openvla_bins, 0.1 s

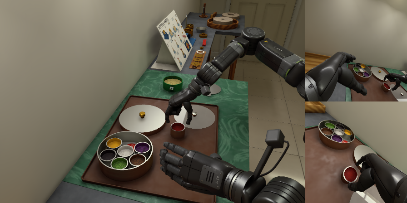R 101 77 996, -1 91 42, -99 -5 10, 43, tips 15 7 125, 15 86 126, 6 44 74, -10 41 66, -22 39 59. L 89 119 581, -8 -4 100, 97 22 9, 96, tips 15 12 123, 21 -106 124, 4 -106 125, -13 -107 122, -28 -104 102. Camera 676, -1 -84 -54

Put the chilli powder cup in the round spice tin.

128 133 131 128 128 128 119 128 127 128 128 129 128 128 128 128 128 128 128 128 128 128 128 128 128 128 128 128 255 128 128 128 128 128 128 128 128 128 128 128 128 128 128 128
